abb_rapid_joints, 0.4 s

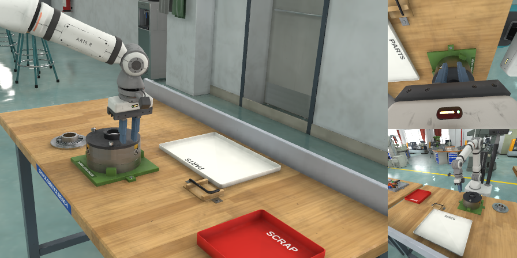R joints 7 13 102 9 66 74, 533 -29 132, -1 15 -99, -100 -7 0, 23. Torso joints 347. Camera 98 -1075 580, 49 80 -35, 86 -51 4
MoveAbsJ [7.5,13.2,102.2,9.2,66.3,74.5], vmax, fine, tool0;
g_MoveTo 23.1;
Set_torso [346.9];

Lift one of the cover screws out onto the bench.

MoveAbsJ [-2.0,7.9,108.7,0.0,63.7,87.8], vmax, fine, tool0;
